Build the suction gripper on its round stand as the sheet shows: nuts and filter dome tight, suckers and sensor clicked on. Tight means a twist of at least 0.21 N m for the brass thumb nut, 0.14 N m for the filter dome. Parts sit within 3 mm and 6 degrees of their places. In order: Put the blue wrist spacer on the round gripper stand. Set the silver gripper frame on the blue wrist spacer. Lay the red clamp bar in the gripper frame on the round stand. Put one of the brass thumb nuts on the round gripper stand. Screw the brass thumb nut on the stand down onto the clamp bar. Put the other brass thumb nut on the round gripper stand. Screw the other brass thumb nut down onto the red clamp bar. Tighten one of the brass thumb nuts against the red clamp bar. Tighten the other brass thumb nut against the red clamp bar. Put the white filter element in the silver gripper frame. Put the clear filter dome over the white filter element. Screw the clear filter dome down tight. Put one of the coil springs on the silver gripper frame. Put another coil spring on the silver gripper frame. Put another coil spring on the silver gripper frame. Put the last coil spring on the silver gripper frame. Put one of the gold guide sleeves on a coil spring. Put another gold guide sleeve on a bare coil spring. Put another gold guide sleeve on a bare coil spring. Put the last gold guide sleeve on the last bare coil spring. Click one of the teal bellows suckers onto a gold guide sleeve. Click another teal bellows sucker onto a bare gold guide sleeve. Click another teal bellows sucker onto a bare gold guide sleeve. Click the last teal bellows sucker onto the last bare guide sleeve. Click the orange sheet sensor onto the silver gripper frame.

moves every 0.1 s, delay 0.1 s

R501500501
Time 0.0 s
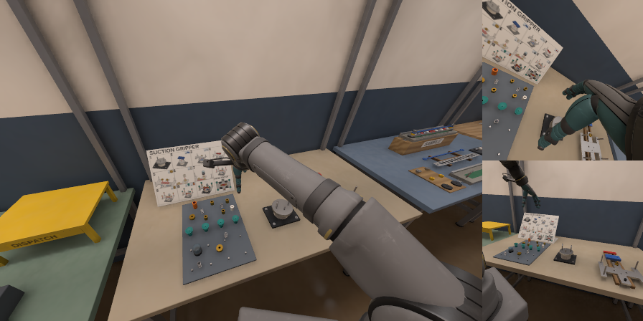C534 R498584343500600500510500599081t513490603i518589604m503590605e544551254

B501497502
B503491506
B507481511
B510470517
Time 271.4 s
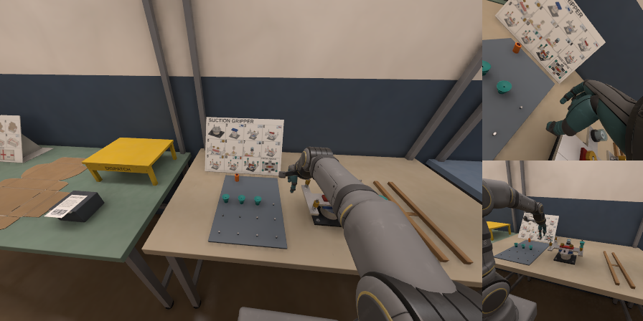C534 R546603365499600501507499600027t513512604i513566605m506537562e542550261

R440537518
R446542516
R460543511
R475539507
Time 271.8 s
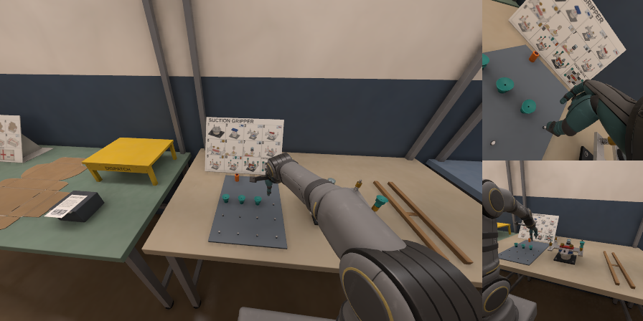C534 R525614371501600499507501600027t513512604i513566605m506537562e543551270

R488527503
hold
hold
hold
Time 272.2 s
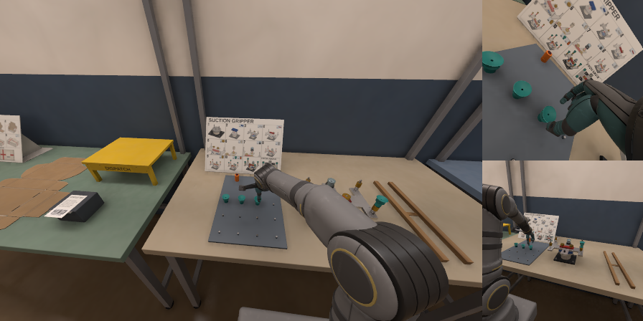C534 R518624373500600500507500600027t513512604i513566605m506537562e542552276

hold
hold
R500507500
R500514500
R500520500501500501500
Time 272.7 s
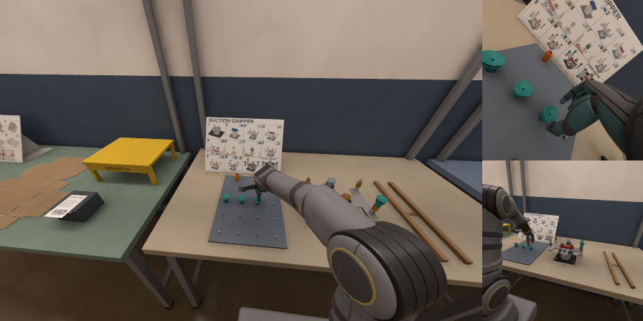C534 R518625373500600500507500600027t513512604i513566605m506537562e542552276

R500522500t500503500i500498500
R500522500t500505500i500495500
R500521500t500505500
R500515500t500501500i500500501
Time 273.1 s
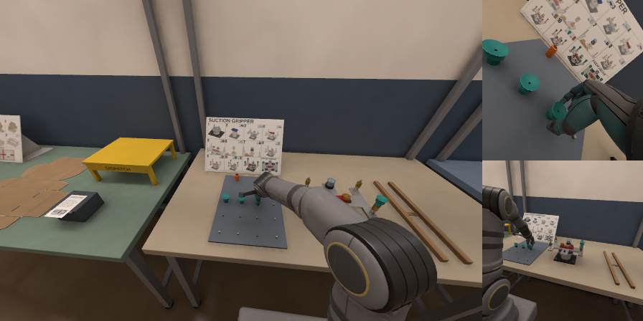C534 R518632373500600501507499600023t513515604i513564605m506537562e542553278

R501509500t500504500i500496500
Rt500501500i500498500
Rt500503499i500496499
Rt501507499i501493499m500500499
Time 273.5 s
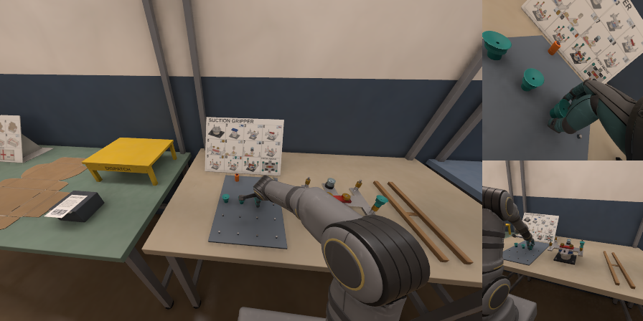C534 R518635373499600501507499600019t513517604i513561605m506537562e542553280

Rt501511498i501490498m500500497
Ri501491498
Rt500508498i500493498m500500497
Rt500506499i501494499m500500497
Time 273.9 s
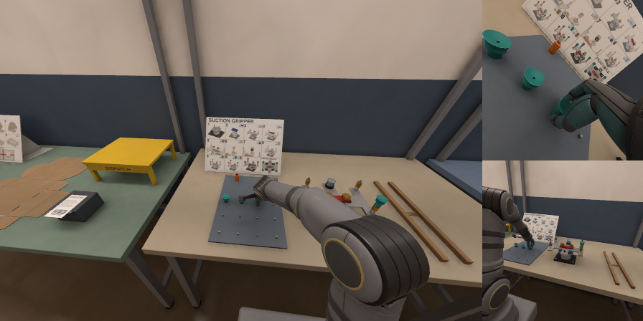C534 R518635372500600501507499600007t514525603i514553604m506537559e542554280

hold
Ri501494499m500500497
Rt500506499i500493499
Rt500507498i500493498m500500498
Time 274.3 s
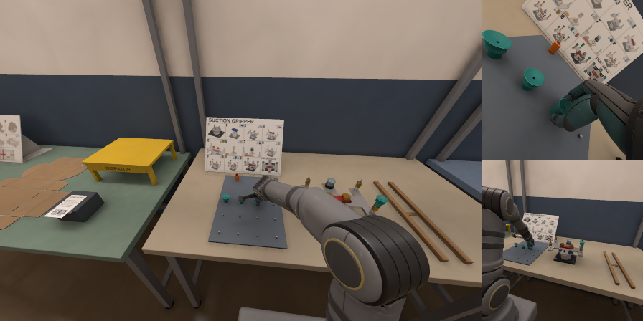C534 R518635372499600501507499600006t514526603i514552604m506537556e542554280

Ri501492498m500500498
Rt500508498
Rm500501498
R501498500
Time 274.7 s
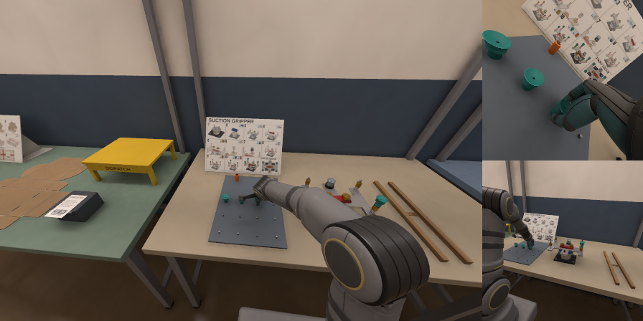C534 R518635372499600501507499600005t513527603i514551604m506537554e542554280

R501490500
R503478500
R509462501
R518450501
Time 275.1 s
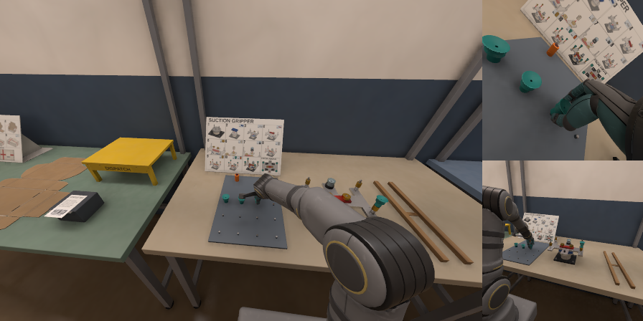C534 R518632372500600501507499600005t513527603i514551604m506538553e542553279

R531444501
R543444500
R553449500
R559454500
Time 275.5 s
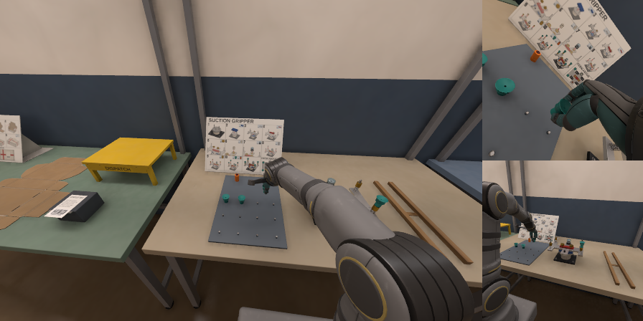C534 R525617373500600501507499600004t513528603i514551604m506538552e543551272

R564460500
R568464501
R570469501
R571473501
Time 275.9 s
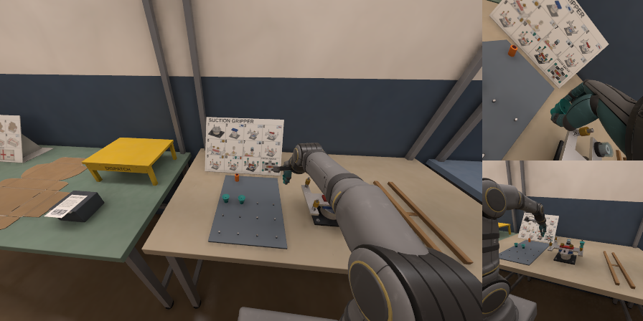C534 R546603373499600501507499600004t513528603i514551604m506538552e545551268

R572476501
R573479500
R575481500
R575484500
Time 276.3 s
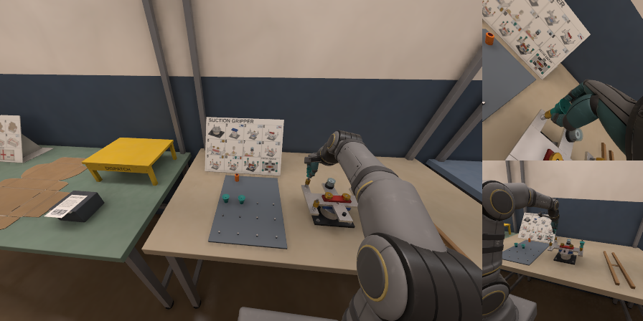C534 R568595374499600500507500600004t513528603i514551604m506538552e549551271

R576487501
R576490501e535514522
R576494501
R576498500
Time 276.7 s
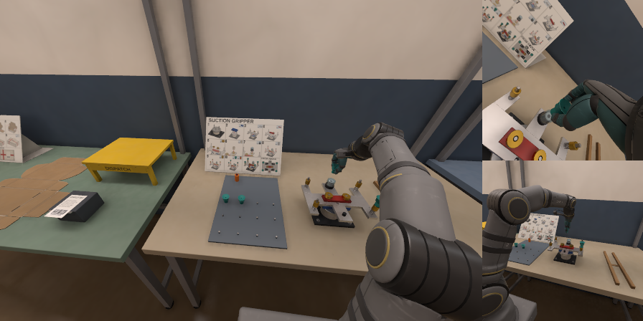C534 R591591374499600500507500600004t513528603i514551604m506538552e557554278

R572506500
R565513500
R548521500
R529524500
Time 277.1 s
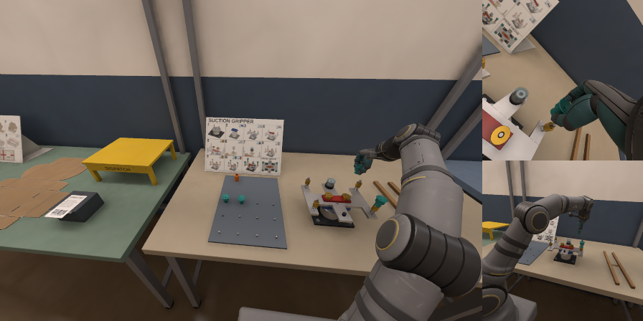C534 R610592374499600500507500600004t513528603i514551604m506538552e569562285

R514519500
hold
hold
hold
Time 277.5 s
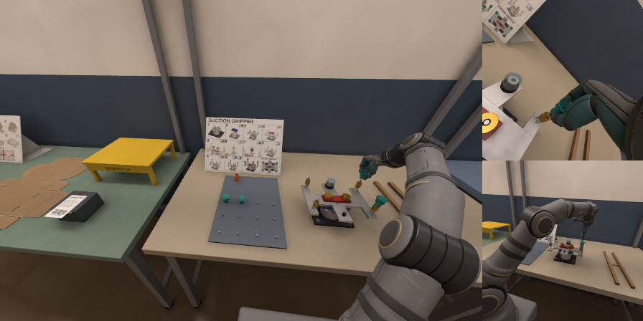C534 R618598374499600500507500600004t513528603i514551604m506538552e573565287

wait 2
R500501500
R500503500502500500500
R500506500503500500500
R500507500
R500508500502500500500
